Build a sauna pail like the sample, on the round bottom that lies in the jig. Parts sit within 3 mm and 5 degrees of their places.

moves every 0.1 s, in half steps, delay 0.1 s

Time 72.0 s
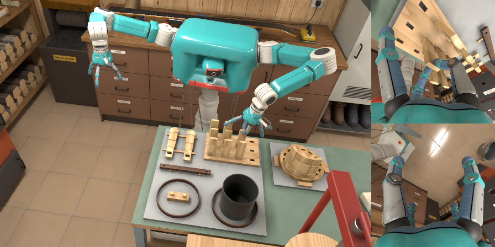C543 R422694526500600500403500525126t500427623i572500623m500572623r428500623e410660595 L576728483478597503485500401005t500509621i585500617m500491621r415500617e650657515

L562450494500542500500i494500503r506500503
L601456489500564500500i497500501r503500501
L617462488500582500500
L617462488500592500500i497500502r503500502e538506526
L609462488499596498500e525500520
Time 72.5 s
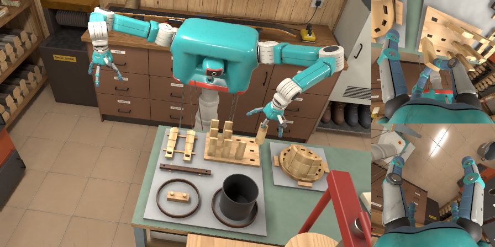C543 R422694526500600500403500525126t500427623i572500623m500572623r428500623e410660595 L598716481482597515436500423005t500509621i580500620m500491621r420500620e660657521

L605462488499598498500
L602466487501598497500
L600466481501598497500i501500499r499500499
L596464472500598500500
L594464460500598500500
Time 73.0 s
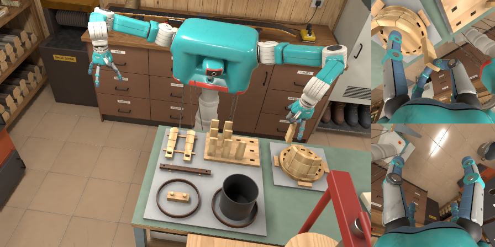C543 R422694526500600500403500525126t500427623i572500623m500572623r428500623e410660595 L627707476501597523400500503005t500509621i577500622m500491621r423500622e665658525

L596464449499598498500i499500500r501500500e488494490
L594470438499594498500
L586496429499584498500
L574532425499572498500
L545568434500546500500
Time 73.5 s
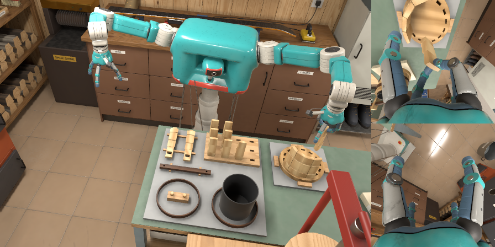C543 R422694526500600500403500526126t500427623i572500623m500572623r428500623e410660595 L652702459518597514435501576005t500509621i576500621m500491621r424500621e662659522

L517588449500520500500
L502576465
L497550480
L497524493
hold
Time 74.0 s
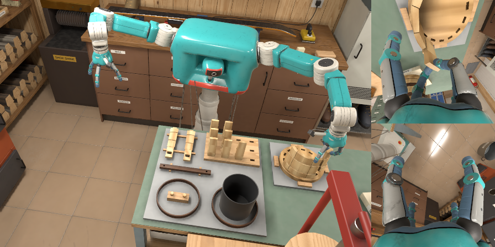C543 R422694526500600500403500525126t500427623i572500623m500572623r428500623e410660595 L656720448520597512448500585005t500509621i576500621m500491621r424500621e656668514

L501498502
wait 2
L498500501
L498504501
L496506501
L496508501
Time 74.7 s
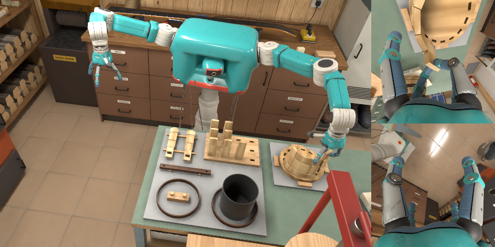C543 R422694526500600500403500525126t500427623i572500623m500572623r428500623e410660595 L655722448520597511447501585005t500509621i576500621m500491621r424500621e656669514

L496508501
L499508503
L499508503
L498508501
L498508501
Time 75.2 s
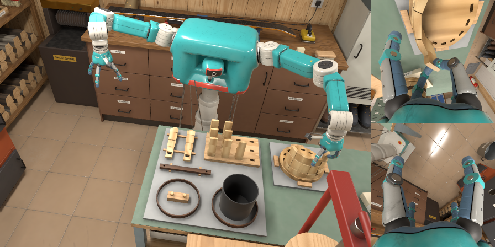C543 R422694526500600500403500525126t500427623i572500623m500572623r428500623e410660595 L655725448520597512447501585005t500509621i576500621m500491621r424500621e656670514

L499508503
L499508503
L501508502
L501508502
L501508502
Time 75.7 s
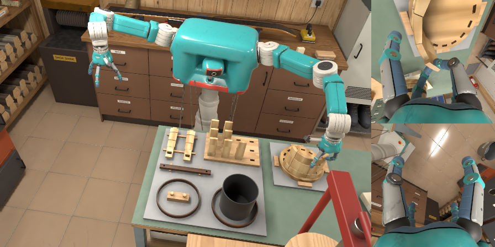C543 R422694526500600500403500525126t500427623i572500623m500572623r428500623e410660595 L654728448520597512447500585005t500509621i576500621m500491621r424500621e657672514

L501508502
L501510502
L501506502
L501498502
hold
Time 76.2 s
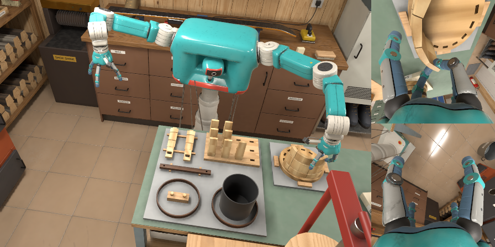C543 R422694526500600500403500525126t500427623i572500623m500572623r428500623e410660595 L654730448520597511447501585005t500509621i576500621m500491621r424500621e657673513

L500498500
hold
Li499500501m500533471r501500501
hold
Lt500478484m500532473
Lt500489493m500517489
Lt500501500i501500499m500501500r499500499
Lt500501500i501500499m500499500r499500499
Lt500502500m500497500
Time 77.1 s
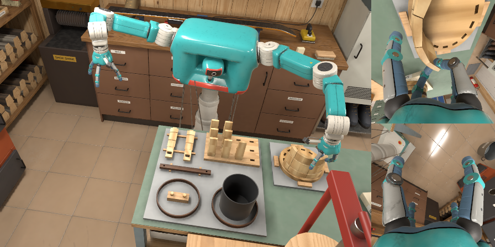C543 R422694526500600500403500525126t500427623i572500623m500572623r428500623e410660595 L654730448520597511447501585008t500511622i576500622m500490622r424500622e657673513

hold
Lt500499499m500500499
L501486502t500505500i507500497m500494500r493500497
L501470502t500507501i513500493m500493501r487500493
L494448502500494500500i513500492r487500492
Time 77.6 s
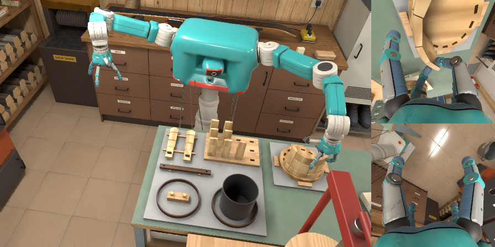C543 R422694526500600500403500525126t500427623i572500623m500572623r428500623e410660595 L654728448520597512447500585016t500515622i580500620m500486621r420500620e657672513

L483430506500482500500i509500493m500496501r491500493
L452442514500458500500t500502501i508500494r492500494
L414476522500432500500i507500495r494500495
L395500527500416500500r496500496
L395504527500410500500
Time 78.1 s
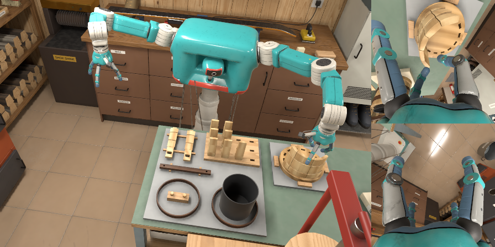C543 R422694526500600500403500525126t500427623i572500623m500572623r428500623e410660595 L640717451514597518419501559026t500520623i595500609m500481623r405500610e653668512

L401504527500406500500i501500499
L409506526500406500500i502500498r498500498e493494498
L411506525500406500500r498500498e497488503
L411504525500404500500r496500496e502490506
L411504525498404501500
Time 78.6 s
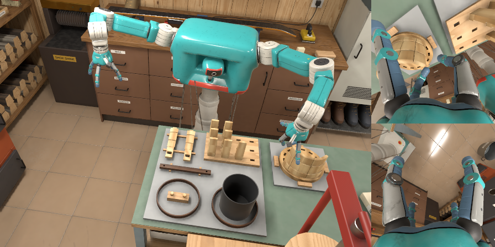C543 R422694526500600500403500525126t500427623i572500623m500572623r428500623e410660595 L614720458496597522403501476026t500520623i595500610m500481623r408500613e650666511

L409504526499404503500
L404504528499404503500
L396504531500406500500
L396506531500416500500
L402506529501430502500e467480491
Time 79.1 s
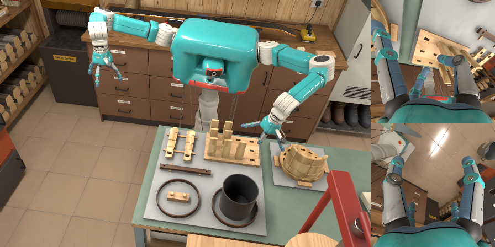C543 R422694526500600500403500525126t500427623i572500623m500572623r428500623e410660595 L587722466480598510457500410026t500520623i595500610m500480623r408500612e649663512

L429512521501452502500
L463520510500476500500
L489520504500490500500
L497510503
L501500502
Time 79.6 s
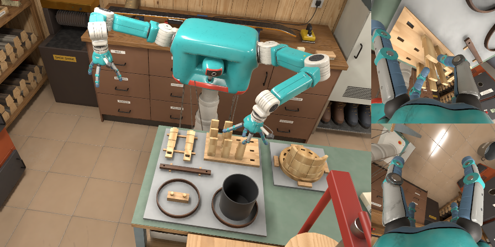C543 R422694526500600500403500525126t500427623i572500623m500572623r428500623e410660595 L574727469478597504486501401026t500520623i595500610m500480623r408500612e643661510

hold
hold
L503500501
L501510502
L499518503t500497500m500503501
L499522503t500493497i501500499m500508497r497500497
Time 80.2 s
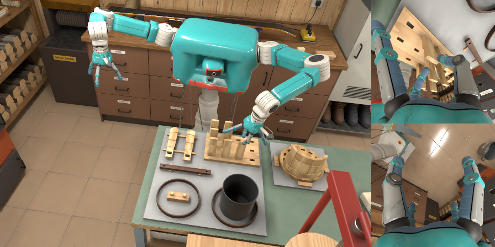C543 R422694526500600500403500525126t500427623i572500623m500572623r428500623e410660595 L574728469478597504486501401026t500520623i595500610m500480623r408500612e643662509

L501518502t500497500m500502500r496500496
L501510502t500496500m500504500
Li502500498
Lt500496501m500503501
Lt500496500m500504500
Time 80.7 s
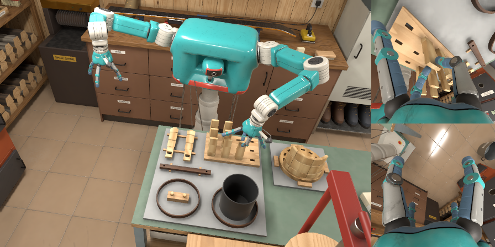C543 R422694526500600500403500525126t500427623i572500623m500572623r428500623e410660595 L574732469478597504486501401015t500514623i594500610m500486623r408500612e643664509

Lt500496498i502500498m500506497r496500497
Lt500487492i500500499m500520488r498500498
Lt500483489i497500503m500525483r502500502
L501494502t500480486i495500504m500528479r505500504
L501484502t500476482i495500504m500532473r505500504
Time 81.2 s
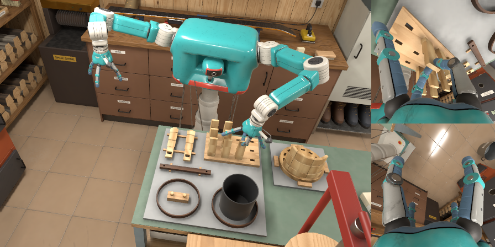C543 R422694526500600500403500526126t500427623i572500623m500572623r428500623e410660595 L573732469478597504486501401006t500510622i592500612m500490621r407500611e643664509

L503470501498502501500i496500503m500532472r505500504
L510458503498506501500t500476482i496500502m500533472r506500504
L524452506500516500500i497500502
L560458511500534500500
L598472516500550500500i496500503r504500502
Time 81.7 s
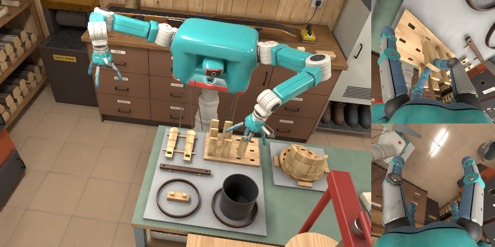C543 R422694526500600500403500525126t500427623i572500623m500572623r428500623e410660595 L576724469478597504480500402005t500509622i585500617m500491621r415500617e645661511

L621480520502566499500
L624480521501578497500i499500501r504500502e559502537
L621480520499586498500i502500499r504500502e554500540
L621480520500592500500e546502536
L623480513500594500500r504500502e537504531
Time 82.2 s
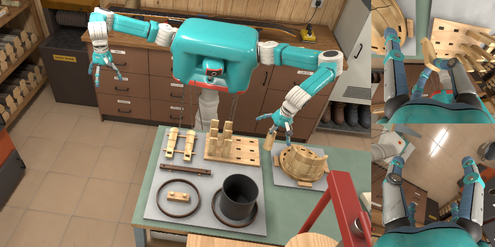C543 R422694526500600500403500525126t500427623i572500623m500572623r428500623e410660595 L606718474485597517426500433005t500509622i583500619m500491621r420500620e662662520

L623480502499594498500e529502525
L619480487499592498500
L615480471501588497500
L612482457502580499500
L607488451500570500500
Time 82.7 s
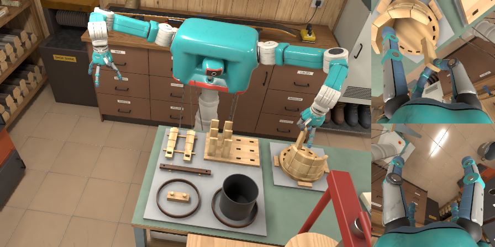C543 R422694526500600500403500525126t500427623i572500623m500572623r428500623e410660595 L640714472503598522401500512005t500509622i585500618m500491621r424500622e669663527

L591512440500554500500
L568534436499538498500
L540540446499522498500
L517534466
L505518485
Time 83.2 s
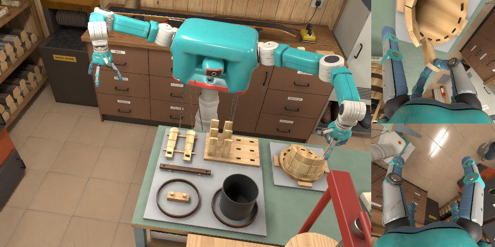C543 R422694526500600500403500525126t500427623i572500623m500572623r428500623e410660595 L661718457512597519415500553005t500509622i585500618m500491621r424500622e663668519

L500504496
hold
hold
hold
hold
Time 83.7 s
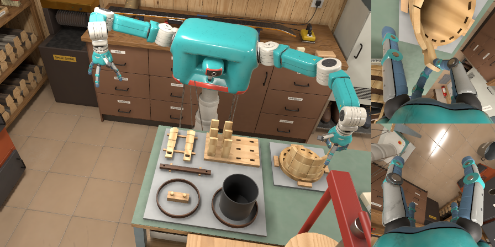C543 R422694526500600500403500526126t500427623i572500623m500572623r428500623e410660595 L662721454513597519416501554005t500509622i585500618m500491621r424500622e661670517

hold
L498500501
L498506501
L496508501
L496508501
L496508500
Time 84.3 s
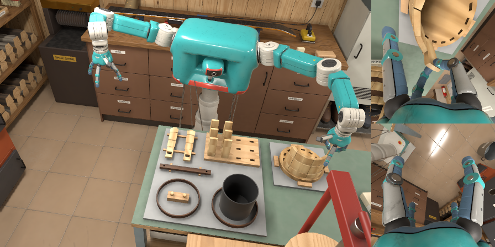C543 R422694526500600500403500525126t500427623i572500623m500572623r428500623e410660595 L661723454513597519416501554005t500509622i585500618m500491621r424500622e661671517

L497508499
L498508501
L498508501
L499506503
L501508502
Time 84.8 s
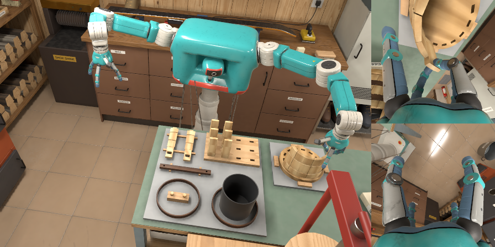C543 R422694526500600500403500525126t500427623i572500623m500572623r428500623e410660595 L660726454513597519416501554005t500509622i585500618m500491621r424500622e661672516

L501508502
L501508502
L501508502
L501508502
L498508501
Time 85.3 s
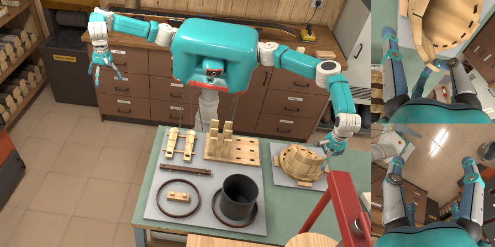C543 R422694526500600500403500525126t500427623i572500623m500572623r428500623e410660595 L660729454513597519416501554005t500509622i585500618m500491621r424500622e661673516

L499508503
L501504502
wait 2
Lt500480486m500528478r501500500
Lt500492496m500512494
Lt500501500m500499500r499500500
L501502502t500502500m500498500r499500500
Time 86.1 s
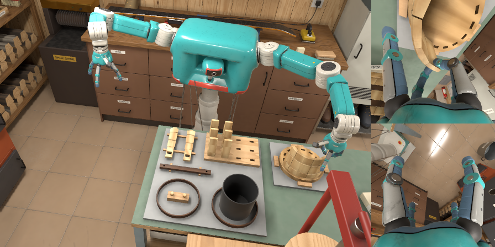C543 R422694526500600500403500525126t500427623i572500623m500572623r428500623e410660595 L660730454512597519416501554006t500510622i585500618m500490622r425500622e661674516

Lt500502500m500498500
hold
L501494502t500502500m500498500
L501482502t500506500i505500496m500494500r491500495
L501464502t500507501m500493501r486500492
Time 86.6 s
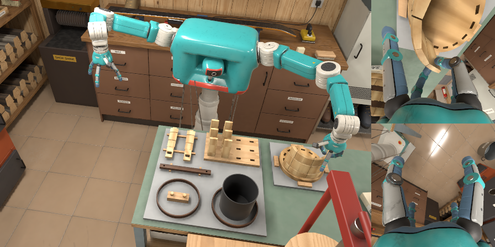C543 R422694526500600500403500526126t500427623i572500623m500572623r428500623e410660595 L660730454513597519416500554013t500513622i585500618m500487622r423500622e661674516

L493442505500494500500i506500495r486500491
L480428510500486500500i508500494r489500492e493466505
L446448527500470500500r494500494e502464512
L409480543500456500500t500501500i505500496m500499500r494500495e513476518
L393500551500446500500r497500497
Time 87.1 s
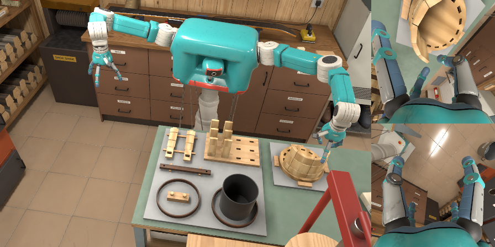C543 R422694526500600500403500525126t500427623i572500623m500572623r428500623e410660595 L652718458510597520408501539025t500519623i595500610m500481623r407500612e661667518

L390502553498438501500m500499500r497500497
L388502553500430500500
L390502553501426502500
L391504552501424502500
L391504552499422503500
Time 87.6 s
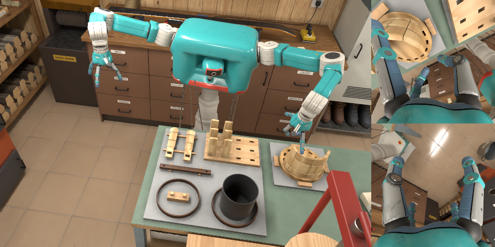C543 R422694526500600500403500525126t500427623i572500623m500572623r428500623e410660595 L621719472496597522402501479027t500520623i596500609m500480623r404500609e664665521

L390504553499420503500e494486500
L390502553501420502500e486480497
L388502555501424502500e477482490
L390504555501428502500e471482485
L390504555501434502500
